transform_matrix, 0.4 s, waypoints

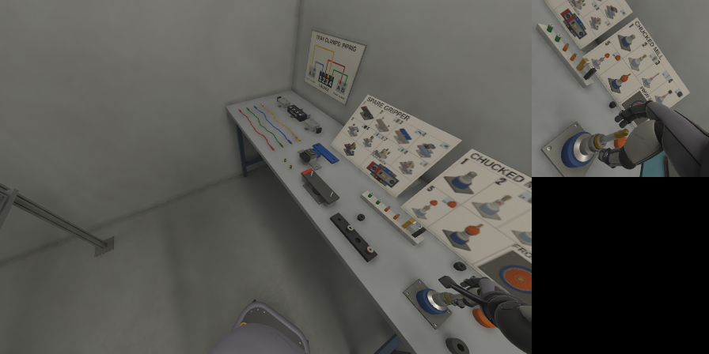R 433 -335 135, 5 -3 -100, 90 -44 6, 45, tips 12 11 105, 20 69 105, 6 69 106, -9 34 55. Base. Camera 117 39 657, 56 35 -75, 53 -85 0
matrix: 0.441 0.896 0.054 0.433 0.897 -0.441 -0.029 -0.335 -0.003 0.061 -0.998 0.135; gripper: 0.045; thumb: 0.012 0.011 0.105; index: 0.020 0.069 0.105; middle: 0.006 0.069 0.106; ring: -0.009 0.034 0.055
base: 0.000 0.000 0.000

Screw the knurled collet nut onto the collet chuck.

matrix: 0.317 0.947 0.041 0.413 0.948 -0.317 -0.016 -0.352 -0.002 0.044 -0.999 0.190; gripper: 0.046; thumb: 0.012 0.010 0.105; index: 0.020 0.068 0.105
